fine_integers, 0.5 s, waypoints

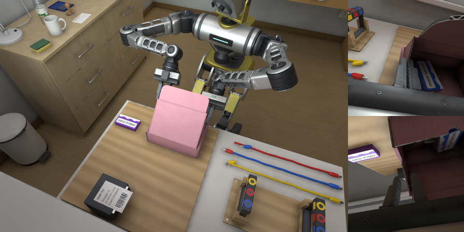R 470 -98 878, 78 16 -60, -20 98 0, 22. L 458 117 850, 94 16 -31, 16 -99 -1, 2. Base. Camera 1007 308 1595, -53 -33 -78, -53 85 -1
46983,-9838,87826,-2215,22109,1157,2178,45806,11741,85033,-24488,-1874,-17820,177,0,0,0

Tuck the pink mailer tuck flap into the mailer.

42031,-9766,93087,-1071,25955,3839,5478,45806,11721,84999,-24497,-1881,-17798,6,20,-7,-2
